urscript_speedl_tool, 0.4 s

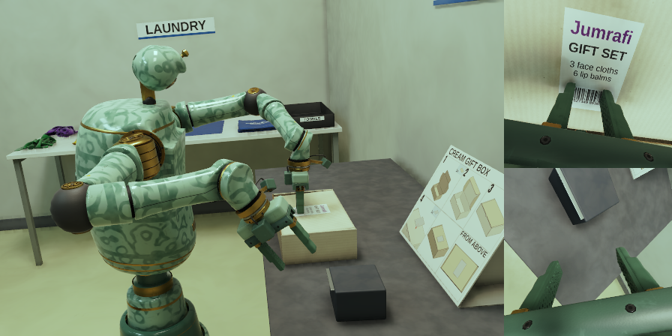R 52 456 923, 57 82 1, 80 -54 -25, 71. L 104 538 1411, -3 100 -1, -3 -1 -100, 33. Base. Camera 638, -2 27 96, 100 8 0

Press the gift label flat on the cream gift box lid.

speedl(in_tool([0.000, 0.000, 0.000, 0.00, 0.00, 0.00]), a=5) # right
rq_move(90) # right
speedl(in_tool([0.000, -0.002, -0.008, 0.00, 0.00, 0.00]), a=5) # left
rq_move(178) # left
set_base([0.000, 0.000, 0.000])
